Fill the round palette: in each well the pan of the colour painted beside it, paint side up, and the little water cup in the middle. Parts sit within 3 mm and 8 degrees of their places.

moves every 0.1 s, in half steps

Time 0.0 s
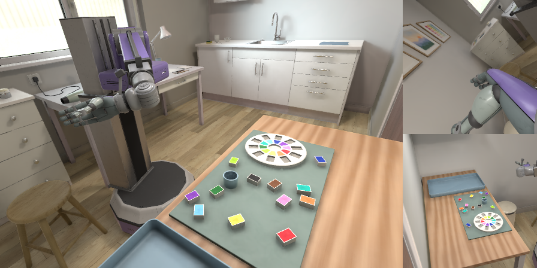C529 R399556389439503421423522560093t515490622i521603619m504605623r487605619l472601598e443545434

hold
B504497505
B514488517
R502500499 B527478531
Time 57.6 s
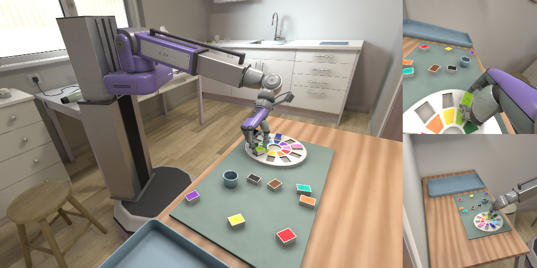C529 R542601402517593467411500455011t515525622i516569623m507532570r492529564l483531557e536550447

R498504501
R498504501
hold
hold
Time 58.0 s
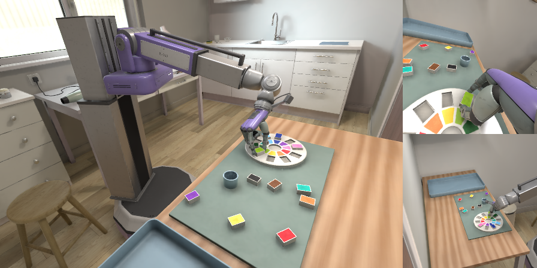C529 R542602403517593467411500455011t515525622i516569623m507532570r492529564l483531557e535551447

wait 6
Rt501505499i500494499r500500499
Rt500500499i500499500r501500500
R498500499t500499500i500501500r499500500
Rr499500500
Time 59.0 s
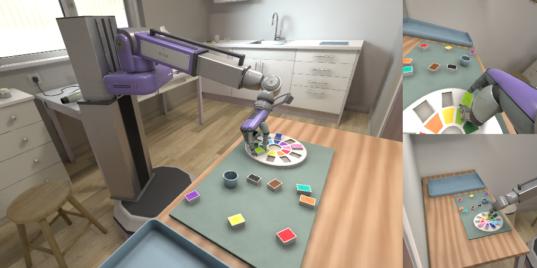C529 R542602403517593467411500455013t515524621i516571623m507532570r492529565l483531557e535551447

Rt500499500i500501500
Rt500499500i500501500r500500499
Rt500497500i500503500
Rt500496500i500503500m500500503r500500502l500500502
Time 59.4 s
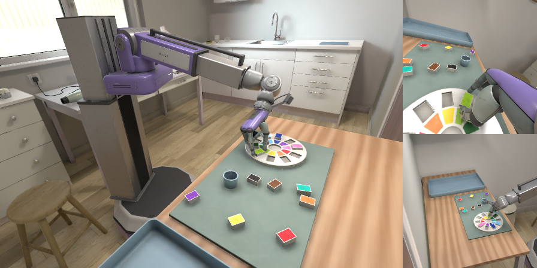C529 R542602403517593467411500455015t515522622i516572623m507532570r492529565l483531557e535551447

Rt500496500i500503500m500502508r500500503l500500507
Ri499502500m500502509r500502509l500500506
Ri499502500m500502509l500501508
R498492499r499501506l500501505
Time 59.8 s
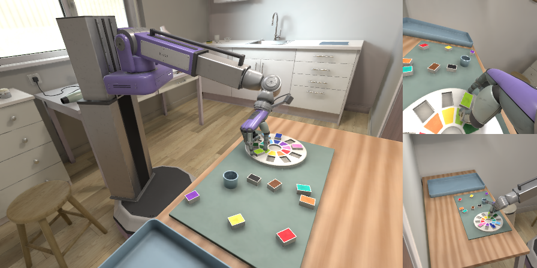C529 R542602403517593467411500455021t515519622i515576623m507534579r492530573l482531564e535551447

R497482497r499501505l500501506
R486470490m500501503r500501503l500501502
R469462475m499501503r500501502l500501502
R449466459498498499500l500500502
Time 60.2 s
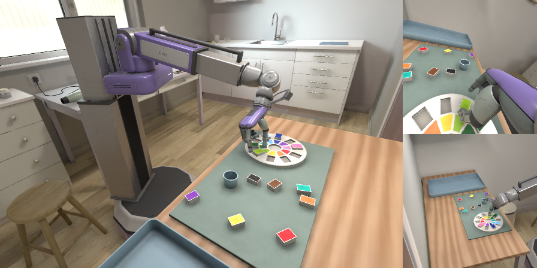C529 R539597400517593467411500455022t515519622i515576623m507535583r491531577l482532568e533547445

R430480442498496499500m500501503l500500503
R420492435498496499500l500500501
R417498432498496499500m500501502l500500501
R417498432498496499500
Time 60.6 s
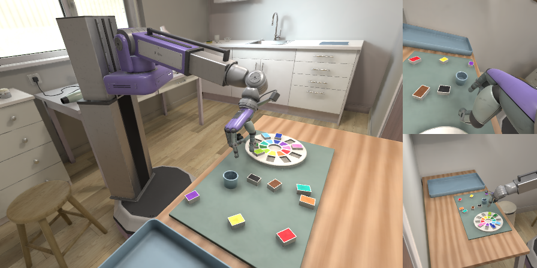C529 R525595388518593467412500453023t515518622i515577623m507536586r491532578l482532570e519544436

R416498434498496499500m500500501
R417498432498496499500m500500501
R418498435498496499500
R419500433498496499500
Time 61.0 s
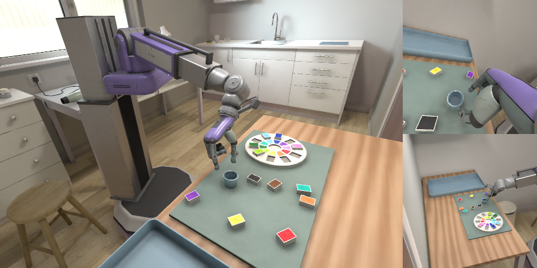C529 R510595376519592467413500450023t515518622i515577623m506536587r491532578l482532570e504544426

R417500432498496499500
R420508435498496499500
R423518438498496499500
R433524447
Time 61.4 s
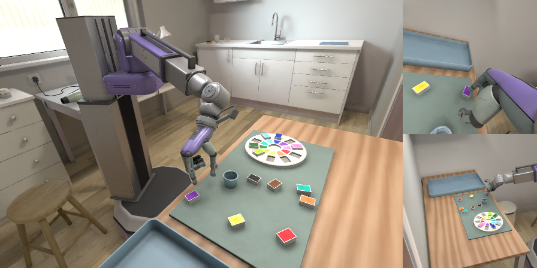C529 R493597361521592467415501447023t515518622i515577623m506536587r491532578l482532570e490546416

R453522460498498501500
R475516479
hold
R498500499
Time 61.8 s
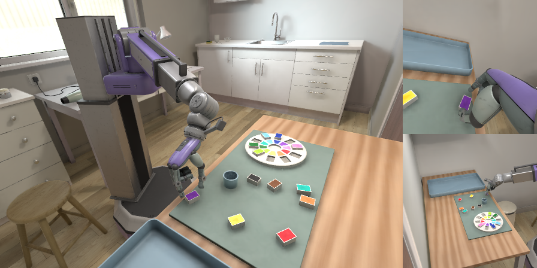C529 R486600356521592467416500446023t515518622i515577623m506536587r491532578l482532570e484549411

hold
hold
R500510500
R499520502
R499522502
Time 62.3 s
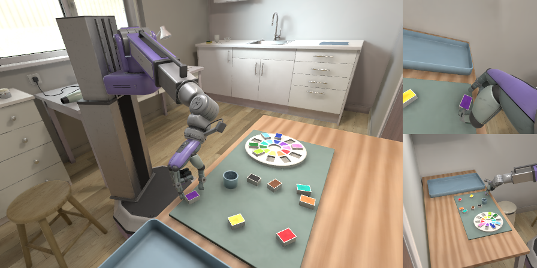C529 R486601356521592466416500446023t515518622i515577623m506536587r491532578l482532570e484551411

R499516502t500501500i500499500
R500510500t500504500i500495500
Rt500508500i500492500
Rt500510501i500490500
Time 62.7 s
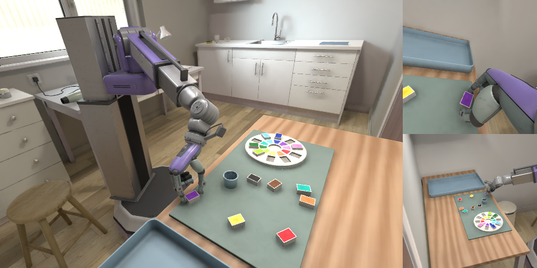C529 R486605356521592466416500446017t515522622i515572623m506536587r491532578l482532570e484553411

Rt500502500i500498500
Rt501505498i501494499m500499497r500499497l501500498
Rt501510496i502490498m500498496r500499496l502499496
Rm500498496r500499496
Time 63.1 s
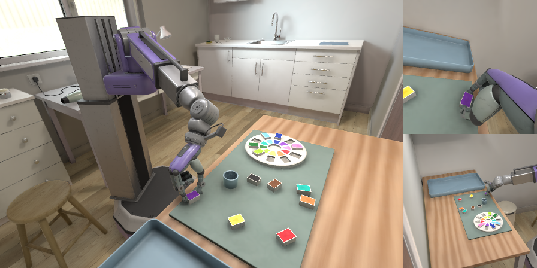C529 R486605356521592466416500446013t515525621i515569623m506535585r491531576l482532568e484553411

R500494500t501512497i501488498m500498496r500499496l502499496
R499484502m500498496r500499496l501500496
R501470502m500499496r500499496l501499496
R510454509m500499496r500499496l501499496
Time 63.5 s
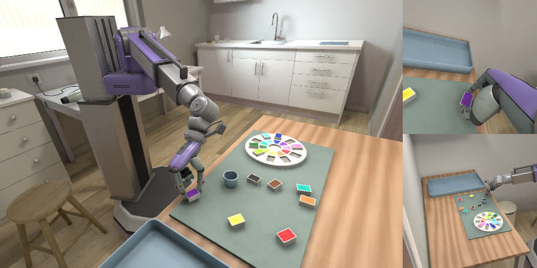C529 R486602356521592466416500446011t515525621i515569623m507533580r492530572l483531563e484551411

R521446516m500499496r500499496l501500496
R519460515m500499496r500499496
Rm500499496r500499496
Rm500499496r500500496l500500498
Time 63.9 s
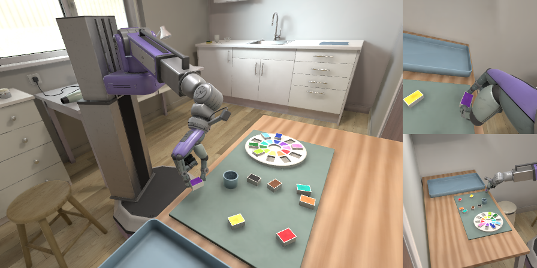C529 R489595358521592466416500446011t515525621i515569623m507532575r492529568l484531559e487545413

hold
Rm500500497r500500496
R505494505
R517488513
R538486527m500501498
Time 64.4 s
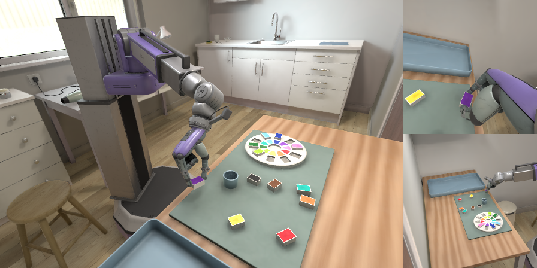C529 R490594358521592466416500446011t515525621i515569623m507532571r492528565l483530556e488544414

R561488543500502500500
R578490558
R586494564500504500500
R590498565
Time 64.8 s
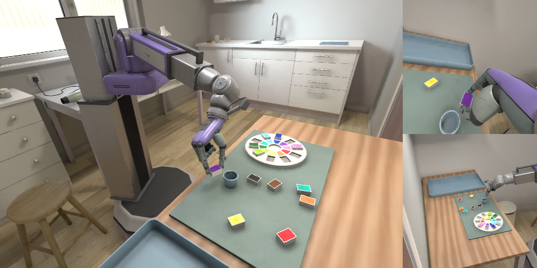C529 R504592369520592466415499448011t515525621i515569623m507533570r492528565l483530556e500542423

R590500565500502500500
R590500565500502500500
R590498565
R592498566500502500500
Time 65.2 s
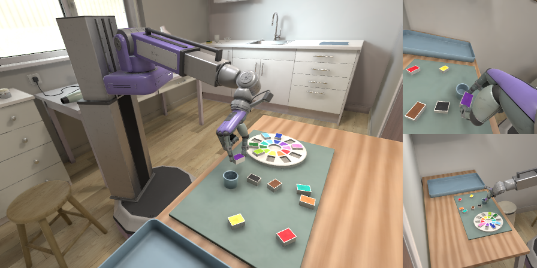C529 R523592382519592465414499449011t515525621i515569623m507533570r492528565l483530556e516543433

R590500565502504501500
R590500565
R589498563500502500500
R590498565500502500500
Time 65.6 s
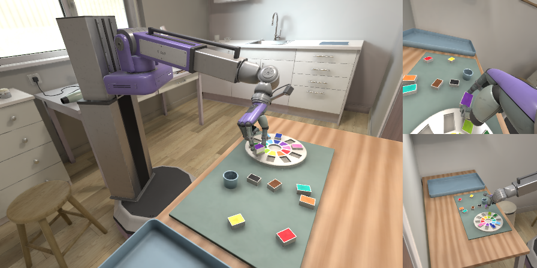C529 R541592395518592464413498451011t515525621i515569623m507533570r492528565l483530556e533543443

R590498565
R590500565502502501500
R589504563500502500500
R589514563500502500500
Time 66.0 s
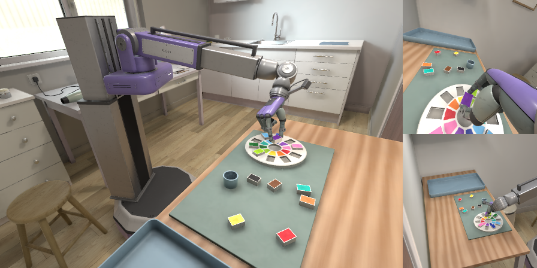C529 R559592408517592464412498453011t515525621i515569623m507533570r492528565l483530556e551544453

R585528562500502500500
R571532552
R550528536
R527520522
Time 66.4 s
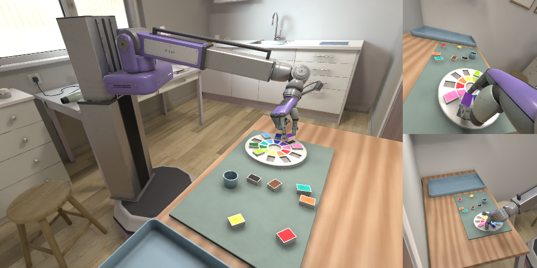C529 R573598419516592463411497454011t515525621i515569623m507533570r492528565l483530556e565549461

R510514509
R501510502
R498508499t500511498l500501501
R498506499
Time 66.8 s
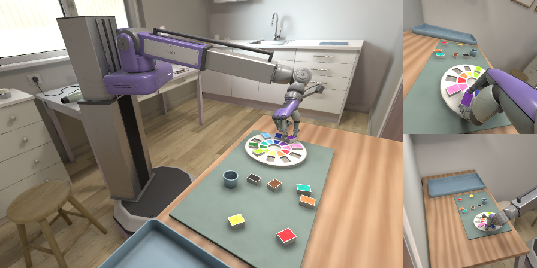C529 R575601420516592464411497454011t515525621i515569623m507533570r492528565l483530556e566552462

R498504499
R498504499500502500500
hold
hold
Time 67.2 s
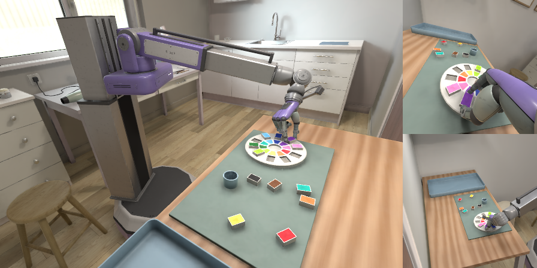C529 R575602420516592464411497454011t515525622i515569623m507533570r492529564l483531557e567553462

hold
Rt500509498i501491499
Rt500503500i500497500r500500499
R498500499t500499500i500501500r500500501
Rr499500500
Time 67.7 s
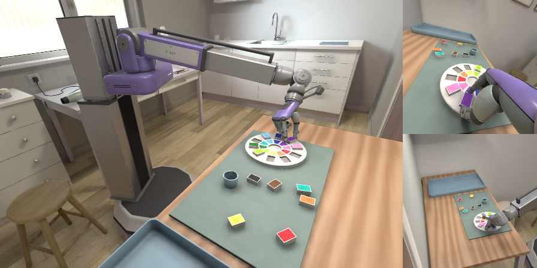C529 R575602420516592464411497454012t514524622i515570623m507533570r492529565l483531557e567553462

Rt500499500r500500499
Rt500499500i500501500r500500499
Rt500496500i500503500
Rt500493500i500506500m500500504r500500503l500500504
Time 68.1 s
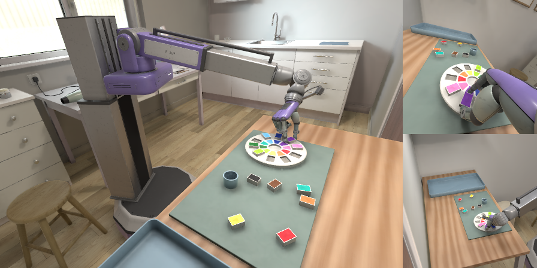C529 R575602420516592464411497454014t515523622i515572623m507533570r492529565l483531557e567553462

R498498499t500492500m500501505r500501507
Rt500493500m500502511r500501505l500500509
Rt500496500m500501506l500499507
Rt500501500m500500508r499501503l500500506
